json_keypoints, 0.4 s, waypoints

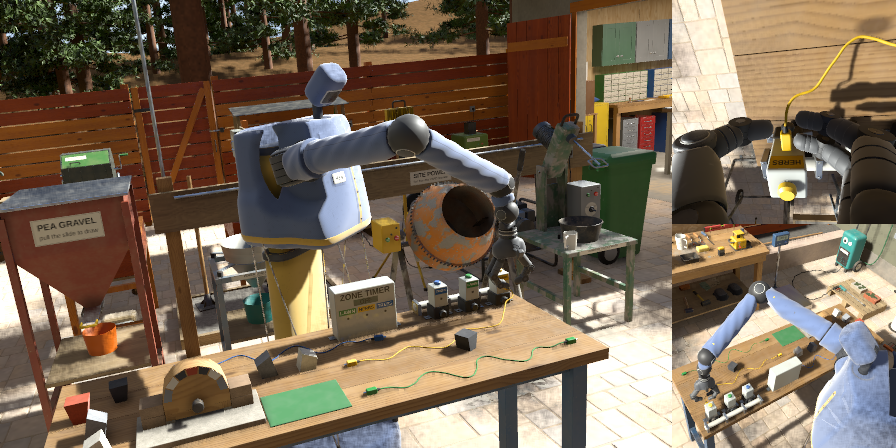R 794 -22 93, 2 7 -100, -76 -65 -6, 25, tips 0 -24 159, 15 23 160, -15 23 160. Base. Camera 1324 -1892 852, -53 81 -25, 85 52 -9
{"arm": {"points": [791.3, -29.5, 213.1, 810.6, -7.0, 94.7, 776.9, -36.1, 92.1], "thumb": [0.0, -24.2, 158.7], "index": [15.2, 22.5, 159.9], "middle": [-15.2, 23.3, 159.8]}, "base": [0.0, 0.0, 0.000]}

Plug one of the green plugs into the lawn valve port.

{"arm": {"points": [791.6, -76.7, 218.1, 851.6, -49.7, 115.4, 815.9, -68.5, 98.8], "thumb": [0.0, -23.6, 158.7], "index": [15.2, 22.7, 159.8], "middle": [-15.2, 22.6, 159.7]}, "base": [-0.1, 0.1, 0.000]}
